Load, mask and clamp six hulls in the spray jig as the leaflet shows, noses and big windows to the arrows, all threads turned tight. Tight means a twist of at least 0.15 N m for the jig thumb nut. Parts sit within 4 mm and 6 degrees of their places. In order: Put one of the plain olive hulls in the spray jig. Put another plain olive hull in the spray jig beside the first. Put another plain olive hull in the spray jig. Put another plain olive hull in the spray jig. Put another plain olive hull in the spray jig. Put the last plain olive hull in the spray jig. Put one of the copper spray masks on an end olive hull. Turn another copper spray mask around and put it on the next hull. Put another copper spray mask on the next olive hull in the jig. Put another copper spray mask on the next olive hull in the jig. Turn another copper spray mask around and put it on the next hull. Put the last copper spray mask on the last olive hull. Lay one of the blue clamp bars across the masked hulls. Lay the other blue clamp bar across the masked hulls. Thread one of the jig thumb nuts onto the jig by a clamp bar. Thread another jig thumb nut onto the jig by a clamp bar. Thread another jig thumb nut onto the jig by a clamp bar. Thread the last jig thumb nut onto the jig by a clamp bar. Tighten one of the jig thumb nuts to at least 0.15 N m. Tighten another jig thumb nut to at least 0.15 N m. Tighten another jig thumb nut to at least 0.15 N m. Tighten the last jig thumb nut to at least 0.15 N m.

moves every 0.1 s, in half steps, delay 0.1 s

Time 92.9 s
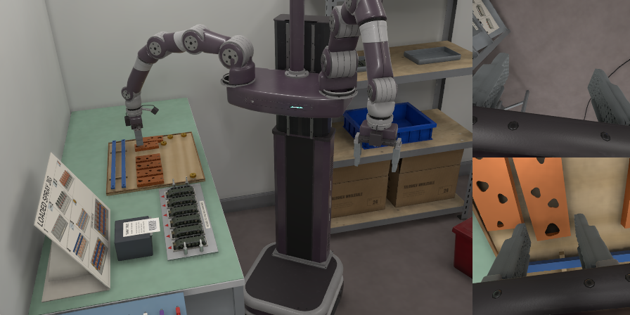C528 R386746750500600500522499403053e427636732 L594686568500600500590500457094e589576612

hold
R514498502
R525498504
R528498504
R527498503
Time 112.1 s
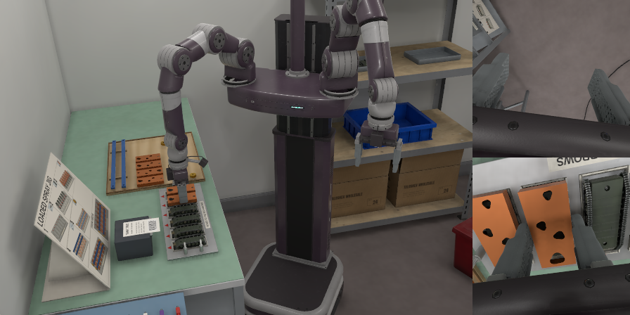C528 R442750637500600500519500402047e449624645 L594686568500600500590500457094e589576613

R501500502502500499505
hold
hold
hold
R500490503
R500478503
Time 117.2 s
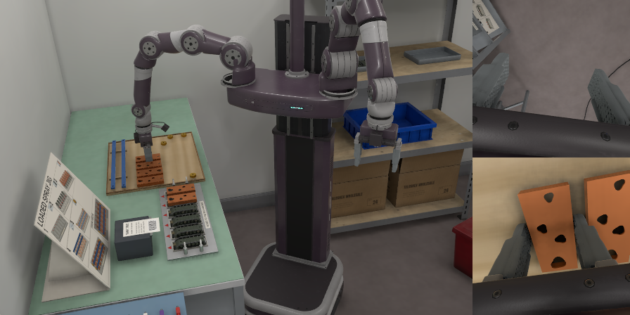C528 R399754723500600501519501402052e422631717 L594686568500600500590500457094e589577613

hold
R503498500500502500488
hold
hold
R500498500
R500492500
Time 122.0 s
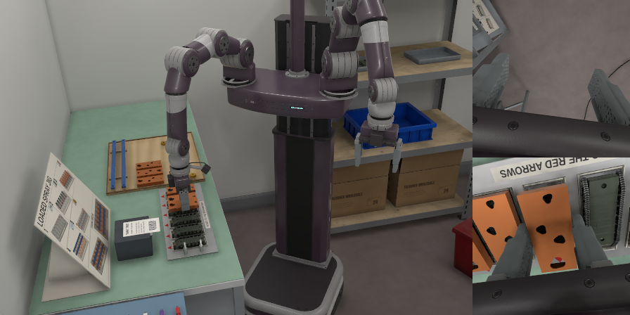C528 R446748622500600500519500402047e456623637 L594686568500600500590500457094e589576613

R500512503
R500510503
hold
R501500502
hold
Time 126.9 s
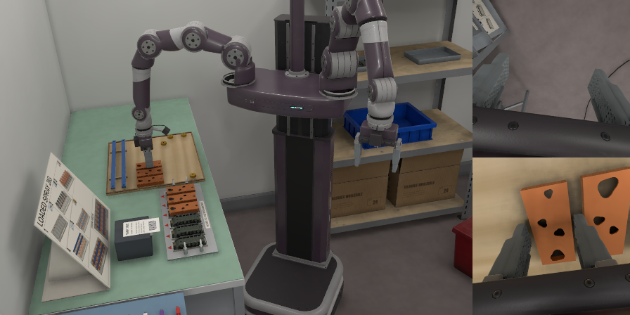C528 R402751707500600500519500402052e422627706 L594686568500600500590500457094e589576613

hold
R503500500
hold
hold
R501498502500500500488
hold
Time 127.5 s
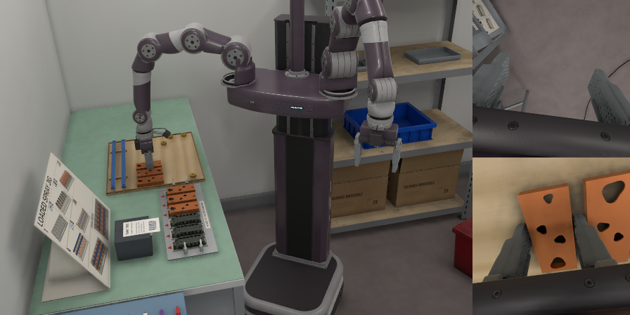C528 R402754707500600500519500402052e421630706 L594686568500600500590500457094e589576612

hold
hold
R503496500
R503486500500500500490
R501474502
R501468502
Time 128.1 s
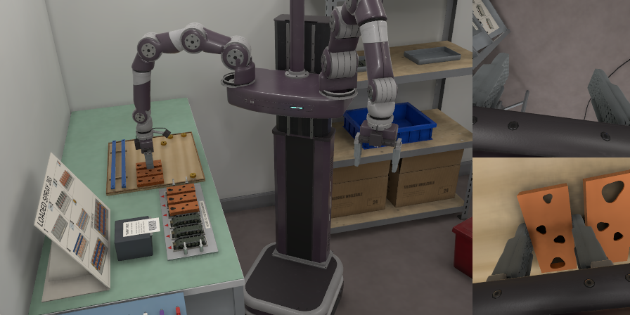C528 R402753707500600500519500402047e422629706 L594686568500600500590500457094e589576612

R502464499
R503456498
R504448492
R514440475
R523436454
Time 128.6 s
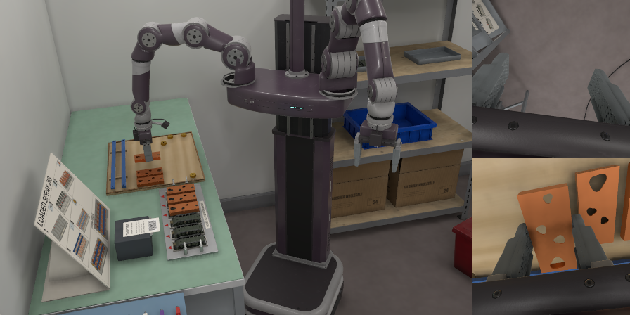C528 R402742706500600500519500402047e424618705 L594686568500600500590500457094e589576612

R536452427
R546474407
R551490396
R550496392
R552498391
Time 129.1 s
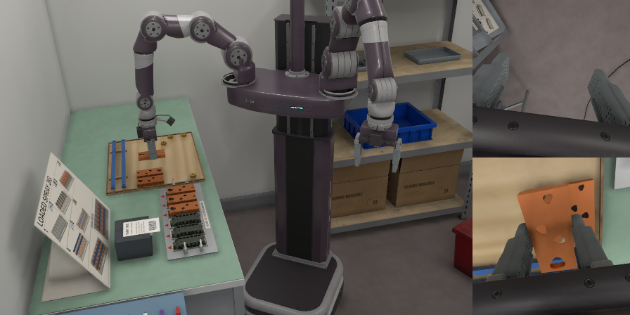C528 R412732686500600501519501402047e429607688 L594686568500600500590500457094e589576613

R553500392
R554500394
R551500394
R550500392
R552500391
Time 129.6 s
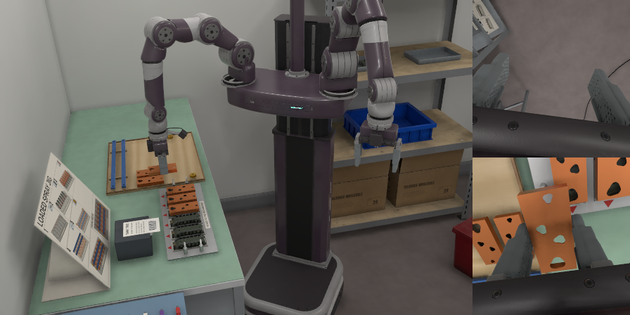C528 R426732656500600501519501402047e439606663 L594686568500600500590500457094e589576613

R553498392
R550498392
R550500392
R550502395
R545514406
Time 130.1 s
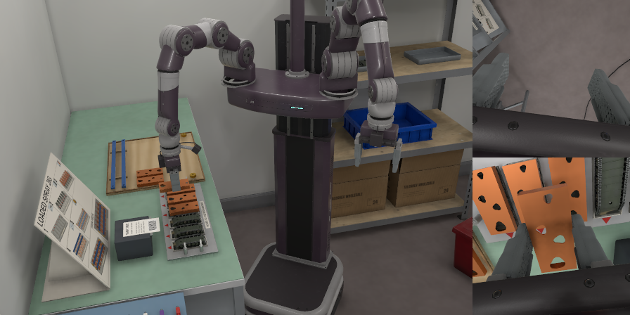C528 R440732626500600501519501402047e454609644 L594686568500600500590500457094e589576613

R539528420
R526548447
R513562471498500501500
R506554488
R502534499
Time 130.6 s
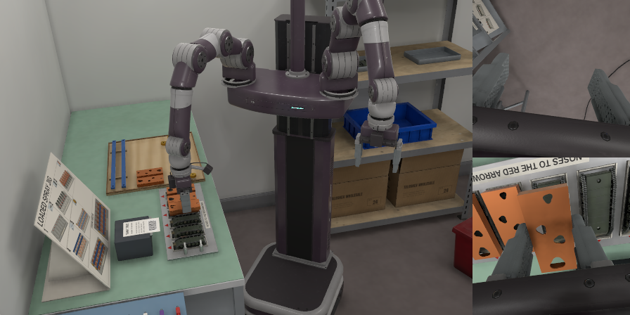C528 R449741607500600501519501402047e463621633 L594686568500600500590500457094e589576613

R500516503
hold
hold
hold
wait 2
R500498503
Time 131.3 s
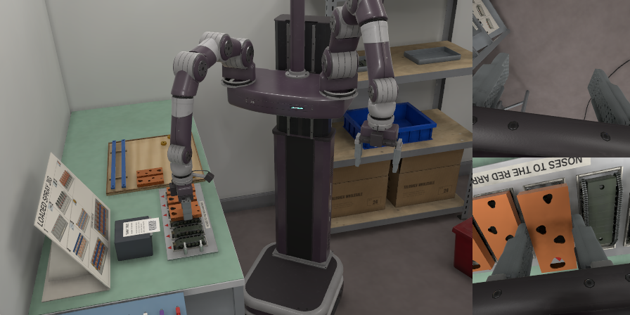C528 R449746607500600500519500402047e462626632 L594686568500600500590500457094e589576613

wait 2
R498504504
R498512504
R498516501
R500516503
R500512503
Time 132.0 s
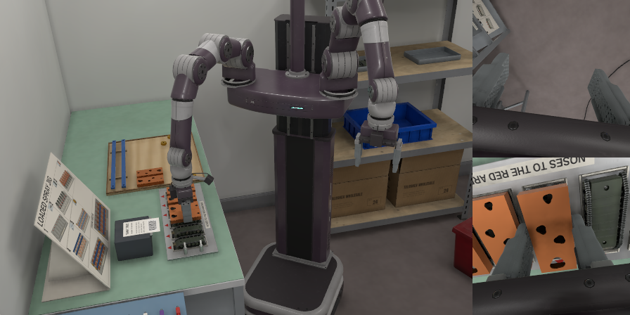C528 R449749607500600500519500402047e462628632 L594686568500600500590500457094e589576613

R501510502
hold
R500500503
hold
hold
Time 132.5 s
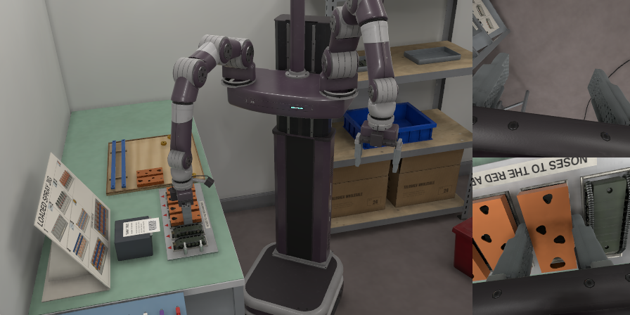C528 R449751607500600500519500402047e462630632 L594686568500600500590500457094e589576613

R500500503500500500510
R500500503500500500505
hold
hold
R500496500
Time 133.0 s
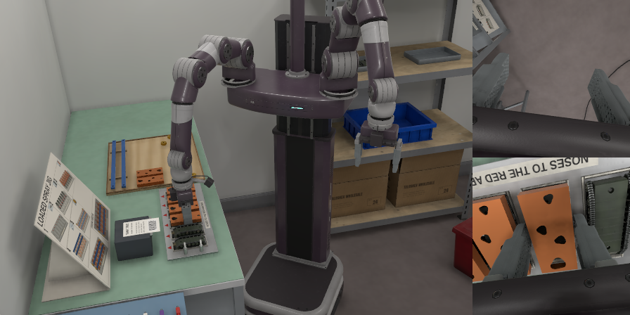C528 R449752607500600500519500402052e462631632 L594686568500600500590500457094e589576613

R501486502
R501474502
R500470503
R498464504
R495450514
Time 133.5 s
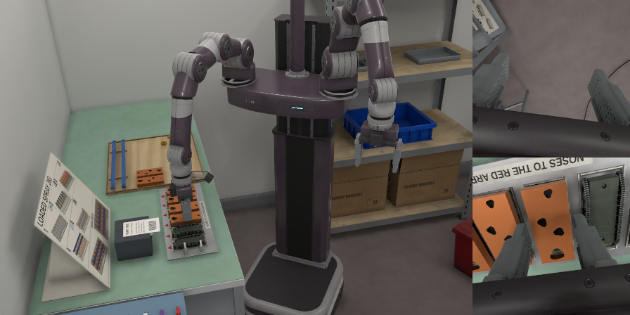C528 R449746607500600500519500402052e462626632 L594686568500600500590500457094e589576613

R486436525
R473442552
R462458577502500499503
R450478595
R443492608
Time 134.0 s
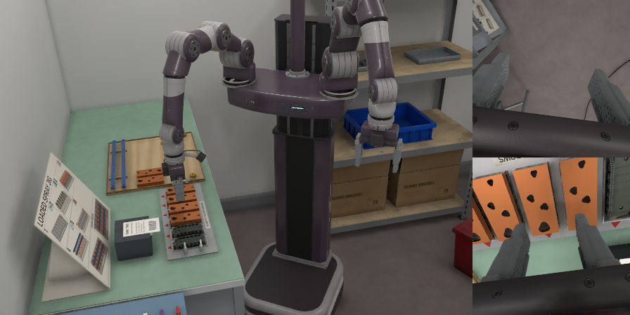C528 R442733620500600500519500402055e458612640 L594686568500600500590500457094e589576613

R442498611500500500500
R443500613
R443500613
R443500613
R442500611
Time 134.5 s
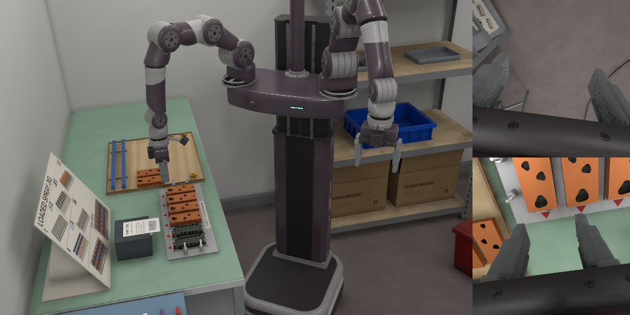C528 R425733650500600499519499402055e441608659 L594686568500600500590500457094e589576613

R442500611
R442500611
R442500611
R446508603
R456520589
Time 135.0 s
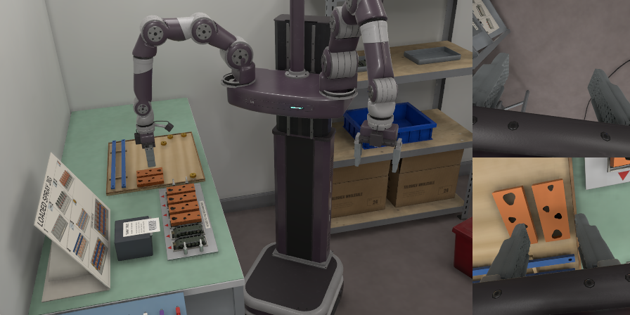C528 R409733680500600499519499402055e430609683 L594686568500600500590500457094e589576613

R470540564
R483558537
R492552516
R497536507
R501516502
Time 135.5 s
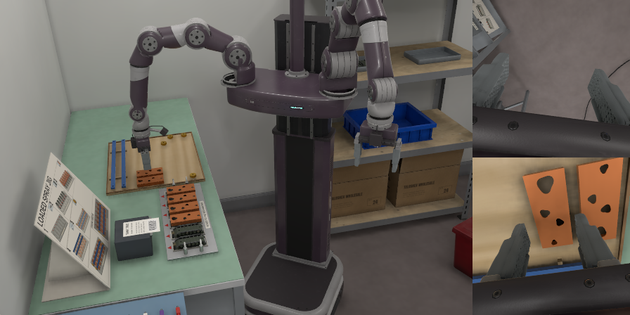C528 R403745692501600500519500402055e424620694 L594686568500600500590500457094e589576612

hold
R501498502
hold
R501500502
R503508500
R504516499
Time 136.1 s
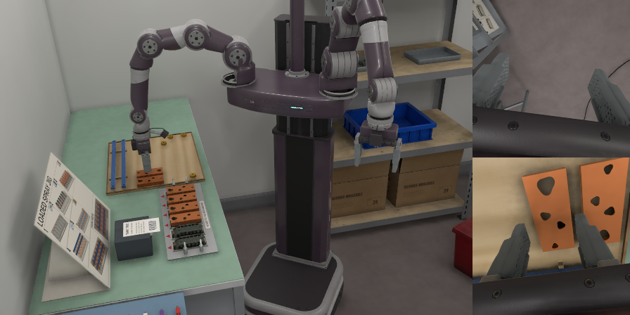C528 R403746692500600500519500402055e423623694 L594686568500600500590500457094e589576612

R503522500
R503524500
R501522502
R501518502
R503510500
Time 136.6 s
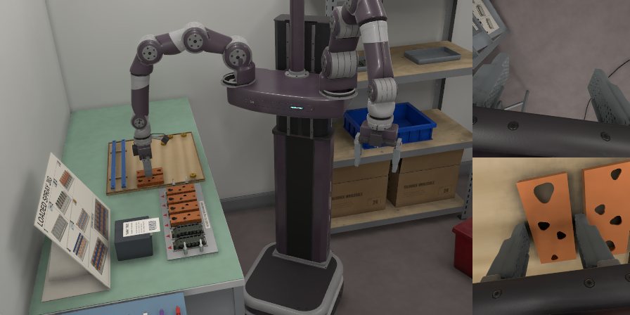C528 R403753692500600500519500402055e423629693 L594686568500600500590500457094e589576613

hold
hold
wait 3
R502496503
hold
R503498500
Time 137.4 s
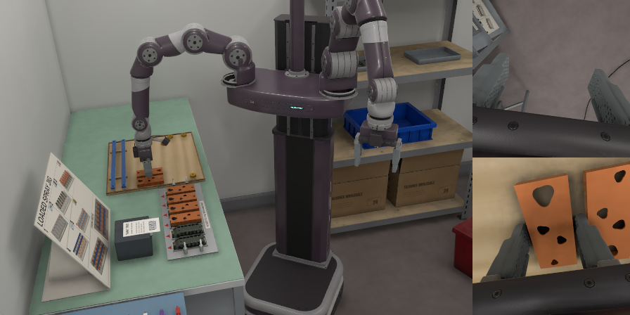C528 R403754692500600500519500402055e422630693 L594686568500600500590500457094e589576612

hold
hold
R501498502500500500485
hold
hold
hold
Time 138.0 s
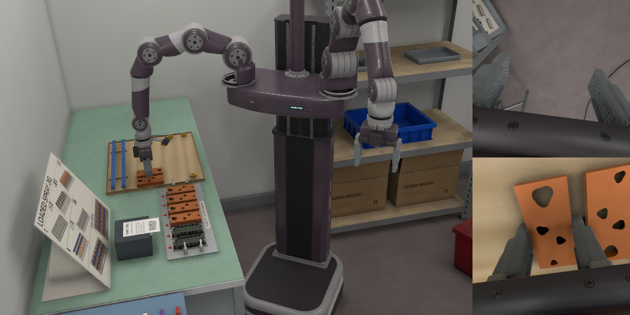C528 R403754692500600500519500402046e422630693 L594686568500600500590500457094e589576612

R501496502
R501486502500500500490
R503472500
R503466500
R503462500
R503454498500498500500
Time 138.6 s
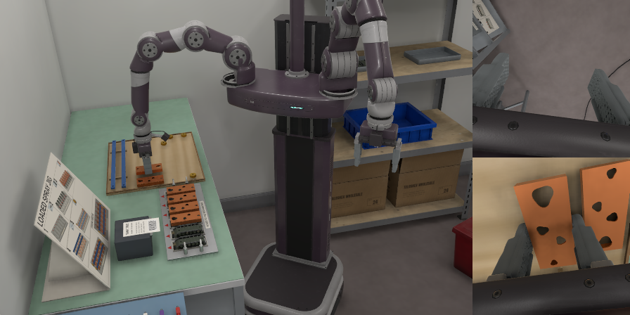C528 R403747692500600500519500402047e423623693 L594686568500600500590500457094e589576613

R506446491500492500500
R516440474499474498500
R526438451499454498500
R538454426500432500500e519454442 Le498500501
R546476407499414498500
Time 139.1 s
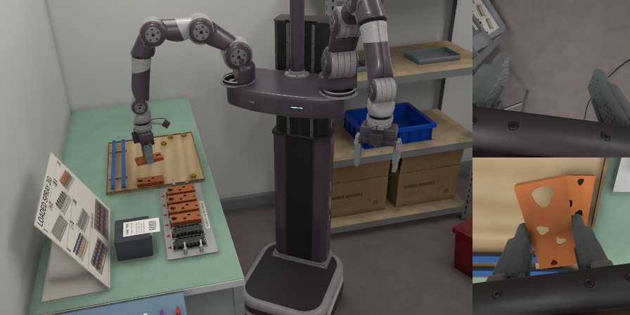C528 R407733683500600500544501410047e428611689 L594686568500600500590500457094e589576612

R549492398499406498500
R553498395499404498500
R553498395497404500500
R553498395497404500500
R551500394499404498500
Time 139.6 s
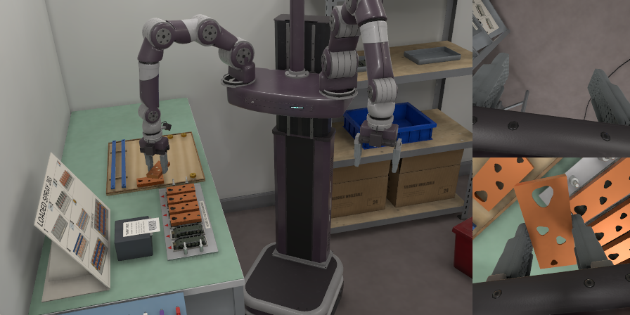C528 R421732655500600501598500478047e436607666 L594686568500600500590500457094e589576613

R551500394499402498500
R551500394497402500500
R551500394497404500500
R551500394499404498500
R551498394499402498500
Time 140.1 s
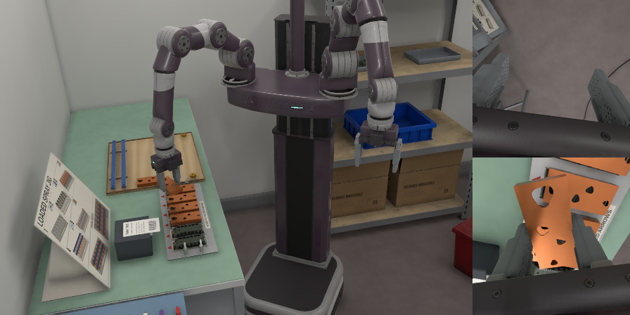C528 R435732625500600501576500565047e450609646 L594686568500600500590500457094e589576613

R551500394497402500500
R550502395498406497500
R545512406498416497500
R537526421497428500500
R526548447497450500500
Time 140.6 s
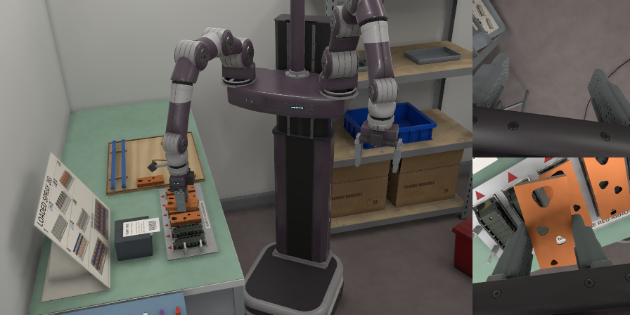C528 R450735596500600501494499600047e466620631 L594686568500600500590500457094e589576613

R514562472497470500500
R505554489
R500536497
R500516500
R500504503
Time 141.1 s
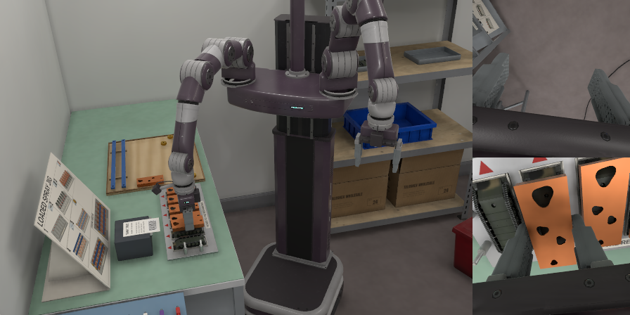C528 R452746592500600500481500598047e467632628 L594686568500600500590500457094e589576613

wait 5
R500498503
hold
hold
R498504501500498500500
R497512502
R498516504
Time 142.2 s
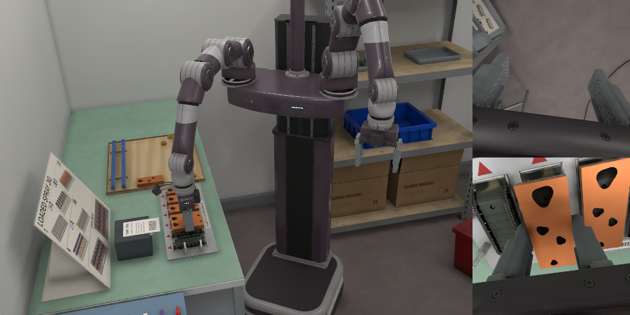C528 R452747592500600500481500598047e467632628 L594686568500600500590500457094e589576613

R500514503
R501512502
R501510502
R500504503
R500500503
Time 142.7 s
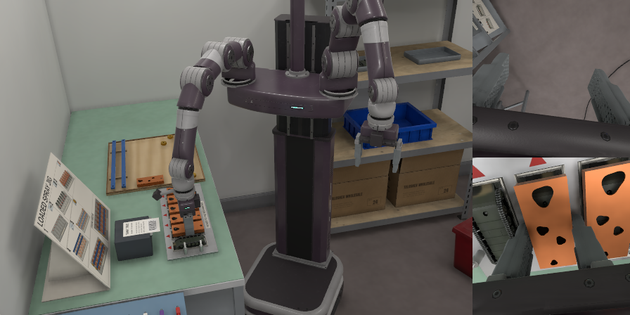C528 R451751592500600500481500598047e467637628 L594686568500600500590500457094e589576613

hold
hold
R500500503502500499510
R500500503502500499505
hold
hold
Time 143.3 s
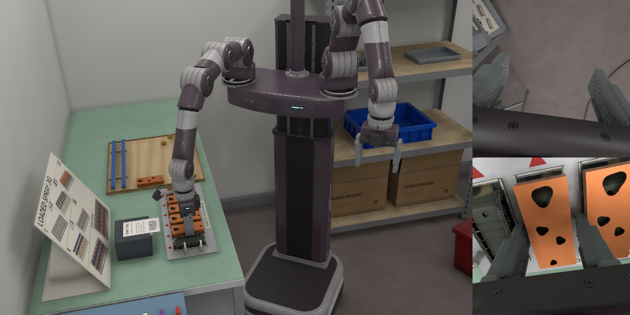C528 R451752592500600500481500598051e467637628 L594686568500600500590500457094e589576613

R501492502
R501480502
R500470503
R500468503
R497458507500506500500
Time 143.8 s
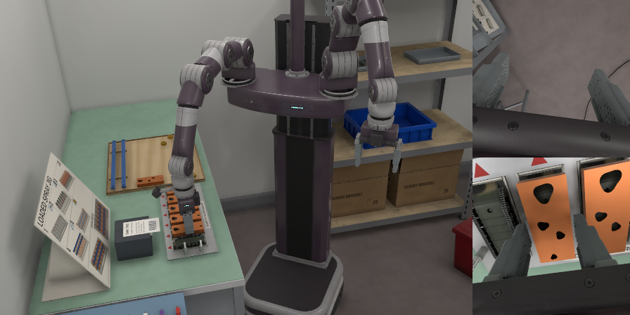C528 R451748592500600500481500598052e467633628 L594686568500600500590500457094e589576613

R493442517500516500500
R481438536500536500500
R470448561500562500500
R460466581500582500503
R455484592502594499500
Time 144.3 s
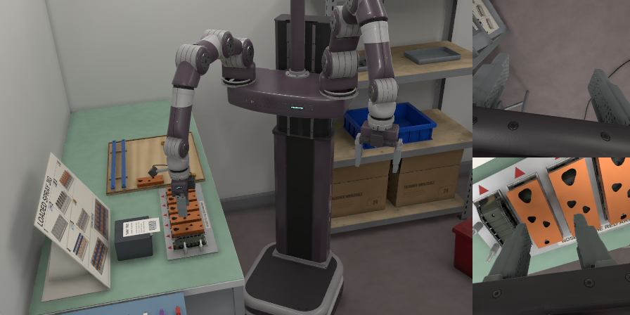C528 R448735599500600499509501600052e464618632 L594686568500600500590500457094e589576613

R453496596502600499500
R452498597503600500500
R452498597503600500500
R453500596501600502500
R453500596501600502500
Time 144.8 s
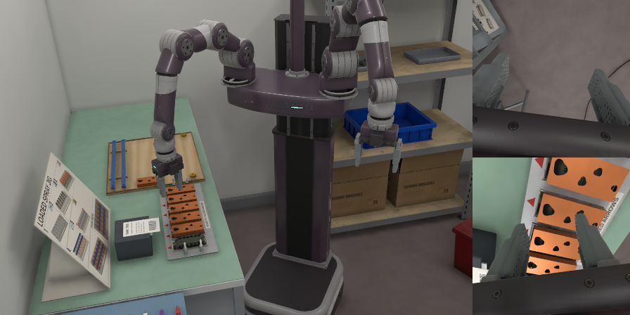C528 R434733624500600500585500553055e451611645 L594686568500600500590500457094e589576613

R454500597502600499500
R453500596502600499500
R453500596503600500500
R453498596501600502500
R453498596501600502500
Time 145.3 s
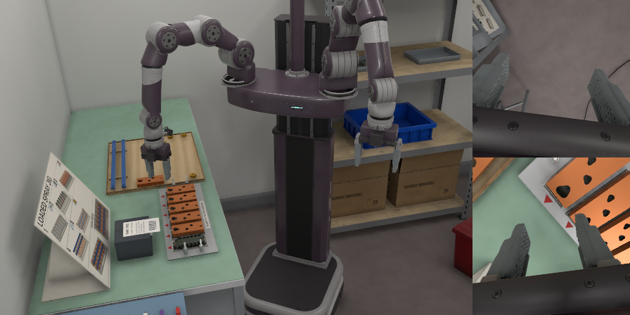C528 R421733650501600500592499461055e438609662 L594686568500600500590500457094e589576613

R455504592503598500500
R457512588503592500500
R466530572503574500500e462530550 Le500502500
R478552548501550502500
R487558527501526502500
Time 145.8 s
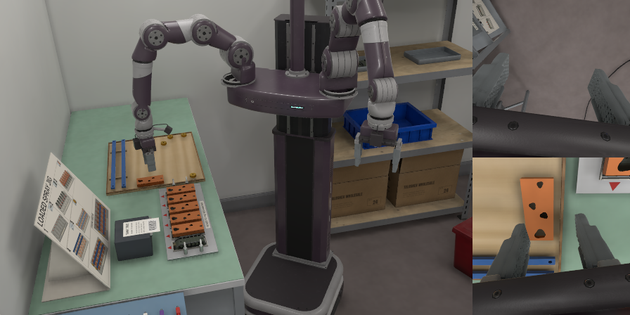C528 R409736673501600500531500405055e429612679 L594686568500600500590500457094e589576613

R495544511501510502500
R501526504
hold
hold
hold
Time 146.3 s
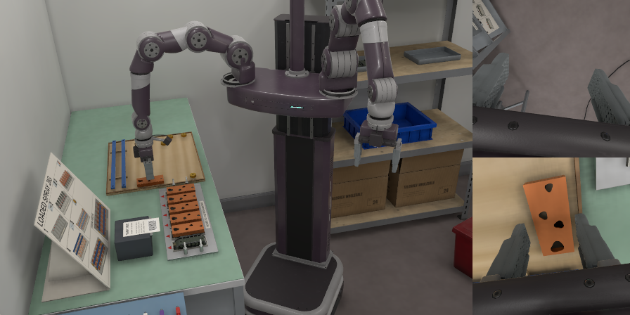C528 R407746677500600500519500402055e425622681 L594686568500600500590500457094e589576613

hold
hold
R503500500
hold
R503498500
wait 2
R503510500
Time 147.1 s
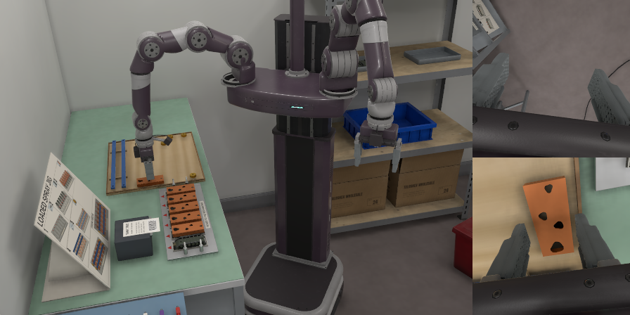C528 R408746676500600500519500402055e425622681 L594686568500600500590500457094e589576613

R503522500
R501524502
R501520502
R501512502
hold
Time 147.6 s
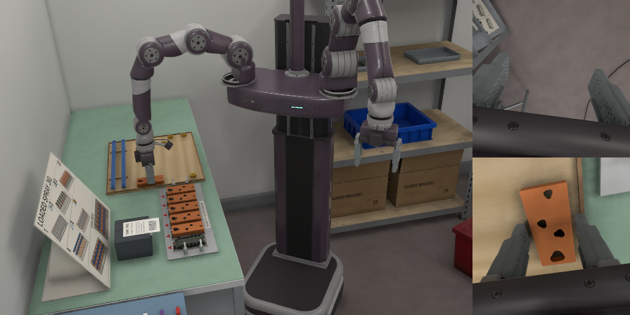C528 R408751676500600500519500402055e424627681 L594686568500600500590500457094e589576613

hold
hold
R503498500500500500485
hold
hold
hold
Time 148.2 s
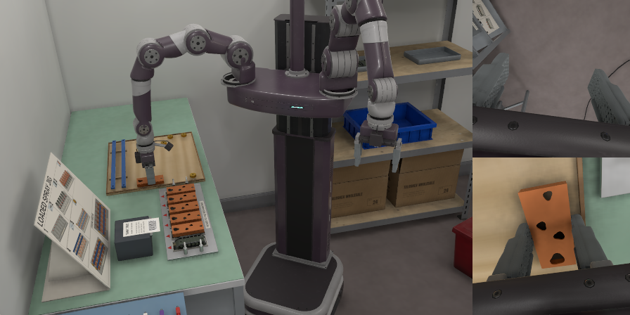C528 R408752676500600500519500402046e424627681 L594686568500600500590500457094e589576613

R501492502
R501480502
R500470500500500500490
R500464500
R503460500
R503452498
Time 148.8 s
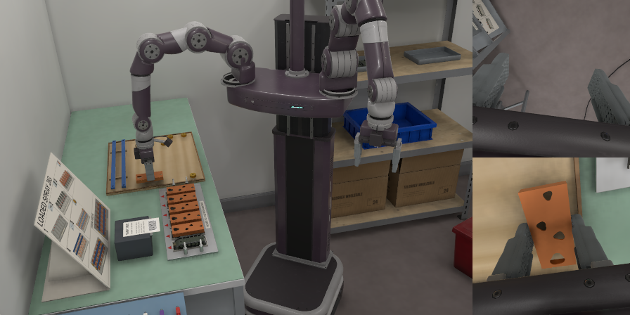C528 R408747676500600500519501402047e425622681 L594686568500600500590500457094e589576613

R508444484
R517436465
R529444442
R541464416
R546482400
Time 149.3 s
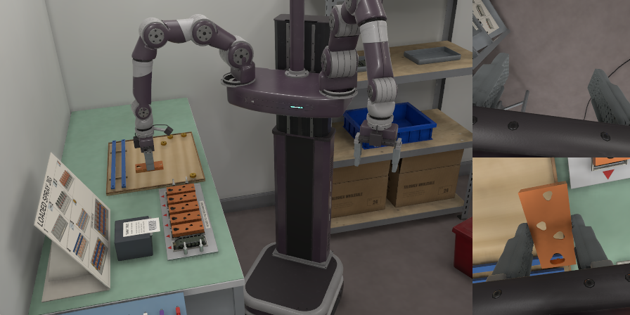C528 R411732669500600501519501402047e431608675 L594686568500600500590500457094e589576613

R550494395
R551498394
R551500394
R551500394
R550500392
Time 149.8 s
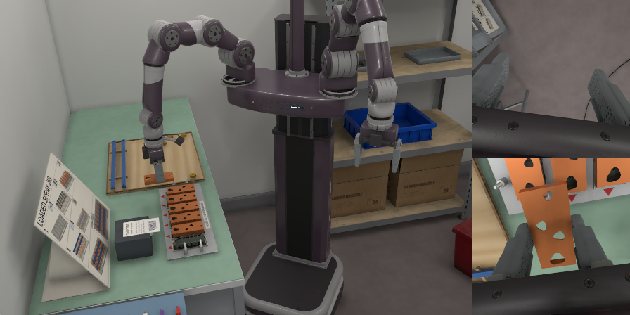C528 R425730640500600501519501402047e443607655 L594686568500600500590500457094e589576613

R550500392
R550498392
R551500394
R550500392
R550500392
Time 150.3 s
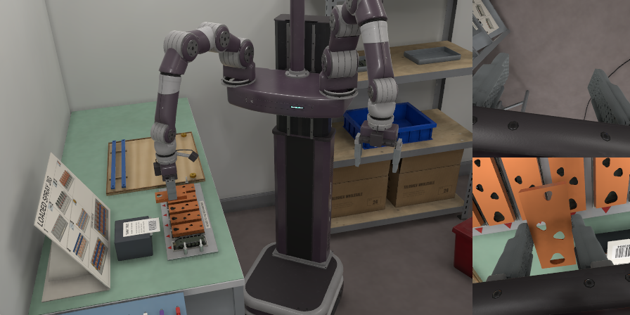C528 R440730607500600501519501402047e460614636 L594686568500600500590500457094e589576613

R550500392
R546508400
R540520412
R531540433
R519560462
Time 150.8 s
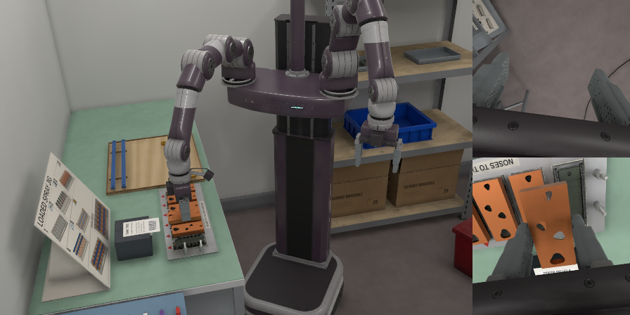C528 R452732582500600501519501402047e470625627 L594686568500600500590500457094e589576613

R508560484
R502544496
R500526500
hold
hold
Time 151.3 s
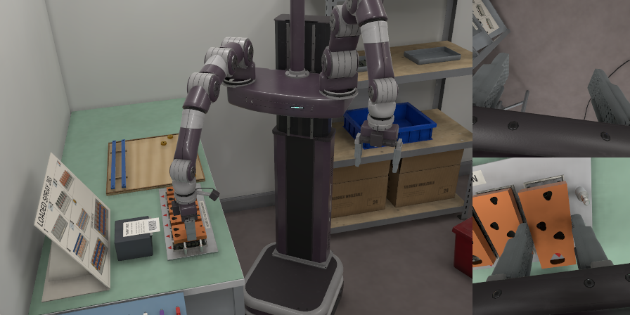C528 R455745576500600500519500402047e472641625 L594686568500600500590500457094e589576613

hold
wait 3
R499498506
hold
hold
hold
